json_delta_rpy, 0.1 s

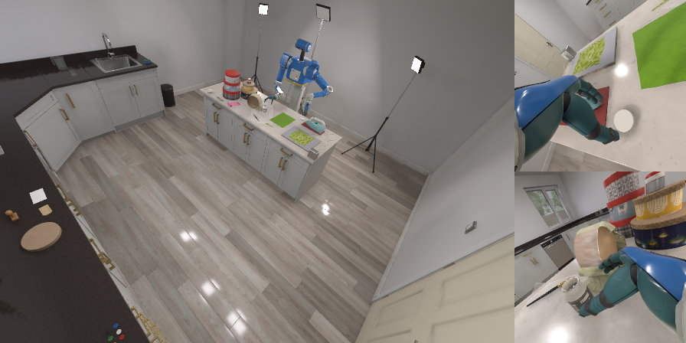R 637 -4 102, 85 25 -46, 28 -96 0, 85, tips 15 -2 126, 21 97 126, 4 99 126. L 430 463 94, 0 0 -100, -83 -56 0, 70, tips 15 -4 125, 21 -89 125, 4 -91 125. Base. Camera 2855 1558 1527, -57 -40 -72, -67 74 12

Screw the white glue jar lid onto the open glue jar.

{"right": {"position": {"x": 13.6, "y": 3.9, "z": -11.4}, "rotation": {"roll": -0.1, "pitch": 0.6, "yaw": -0.9}, "grip": 0.75, "middle": {"middle_x": 0.0, "middle_y": -2.3, "middle_z": 0.0}}, "left": {"position": {"x": 1.3, "y": -1.1, "z": -14.0}, "grip": 0.67}}
